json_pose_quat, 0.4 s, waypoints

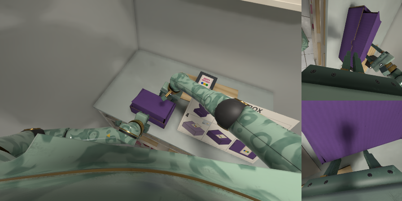R 505 -26 72, 11 22 -97, 33 91 25, 68. L 324 68 131, 61 -20 -77, 73 -23 64, 9. Base. Head 8 60. Camera 83 10 753, 50 7 -86, 14 -99 0
{"right": {"position": [0.505, -0.026, 0.072], "rotation": [0.035, 0.174, 0.977, 0.121], "gripper": 0.068}, "left": {"position": [0.324, 0.068, 0.131], "rotation": [0.278, 0.760, 0.554, 0.198], "gripper": 0.009}, "base": [0.000, 0.000, 0.000], "head": [0.141, 1.044]}

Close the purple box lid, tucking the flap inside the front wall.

{"right": {"position": [0.505, -0.026, 0.073]}, "left": {"position": [0.352, 0.065, 0.170], "rotation": [0.220, 0.795, 0.559, 0.081], "gripper": 0.000}, "head": [0.139, 1.043]}
